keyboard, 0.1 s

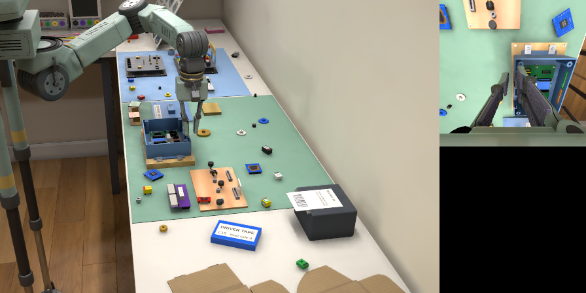R -68 703 1403, -2 100 0, -98 -2 -19, 15. Base. Camera 1578, 1 48 88, 100 -2 0

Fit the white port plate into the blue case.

> d15 s22
